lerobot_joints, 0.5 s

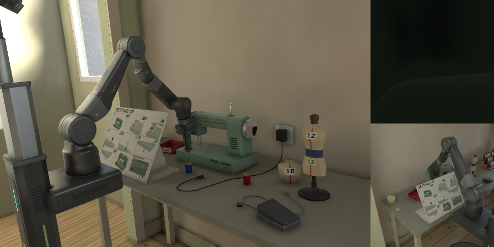R joints 1 51 84 0 41 -1, 596 -76 70, 7 -1 -100, 0 -100 1, 12. Torso joints 471. Base. Camera -451 -1224 524, 66 72 -21, 73 -68 -8
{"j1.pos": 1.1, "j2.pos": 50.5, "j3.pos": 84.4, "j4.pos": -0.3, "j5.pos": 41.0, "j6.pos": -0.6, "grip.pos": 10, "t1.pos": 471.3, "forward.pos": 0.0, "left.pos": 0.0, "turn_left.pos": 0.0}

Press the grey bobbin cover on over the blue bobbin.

{"j1.pos": 1.1, "j2.pos": 52.5, "j3.pos": 84.1, "j4.pos": -0.3, "j5.pos": 39.4, "j6.pos": -0.6, "grip.pos": 0, "t1.pos": 470.7, "forward.pos": 0.0, "left.pos": -0.1, "turn_left.pos": 0.0}
